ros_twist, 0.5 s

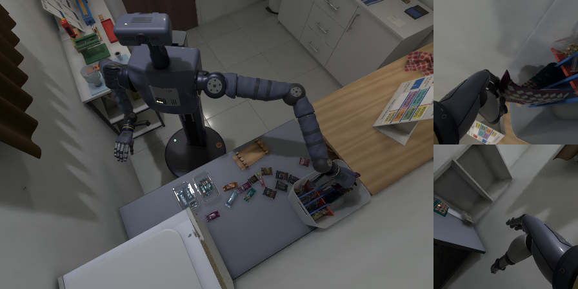R 326 -233 160, 79 4 -62, 61 13 78, 96, tips 15 -12 123, 21 106 124, 4 106 125, -13 107 122, -28 104 102. L 339 855 236, -38 42 -82, -61 -78 -12, 0, tips 9 -38 104, 19 -50 109, 6 -45 63, -10 -43 56, -22 -42 51. Base. Camera 690 336 1274, -40 -8 -91, -13 99 -3

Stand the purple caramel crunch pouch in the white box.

right_twist: {linear: {x: 0.000, y: 0.000, z: 0.000}, angular: {x: 0.00, y: 0.00, z: 0.00}}
right_gripper: {position: 0.096}
right_thumb: {thumb_x: 0.000, thumb_y: 0.000, thumb_z: 0.000}
right_index: {index_x: 0.000, index_y: 0.000, index_z: 0.000}
right_middle: {middle_x: 0.000, middle_y: 0.000, middle_z: 0.000}
right_ring: {ring_x: 0.000, ring_y: 0.000, ring_z: 0.000}
right_little: {little_x: 0.000, little_y: 0.000, little_z: 0.000}
left_twist: {linear: {x: -0.006, y: -0.003, z: -0.081}, angular: {x: 0.00, y: 0.00, z: 0.00}}
left_gripper: {position: 0.000}
left_thumb: {thumb_x: 0.000, thumb_y: 0.000, thumb_z: 0.000}
left_index: {index_x: 0.000, index_y: 0.000, index_z: 0.000}
left_middle: {middle_x: 0.000, middle_y: 0.000, middle_z: 0.000}
left_ring: {ring_x: 0.000, ring_y: 0.000, ring_z: 0.000}
left_little: {little_x: 0.000, little_y: 0.000, little_z: 0.000}
cmd_vel: {linear: {x: 0.000, y: 0.000}, angular: {z: 0.000}}
